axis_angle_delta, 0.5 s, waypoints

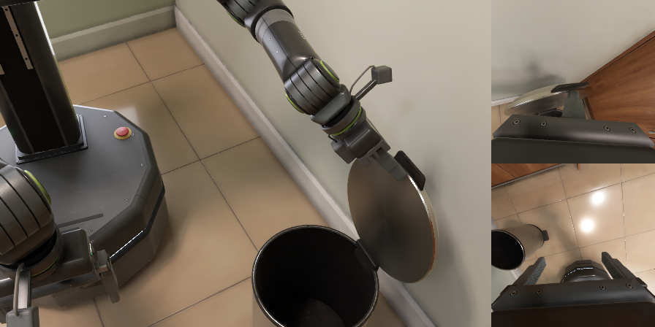R 596 75 638, 0 0 -100, 0 -100 0, 110. L 509 606 603, 45 60 -66, 89 -24 39, 0. Camera 932 204 1232, -62 21 -75, 32 95 0

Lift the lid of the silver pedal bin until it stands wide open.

right position: 0.1 0.1 0.0; rotation: 0.19 -0.89 0.41 0.1
left position: 0.2 -2.3 1.0; rotation: 0.01 0.77 0.64 0.2; gripper: 4.0
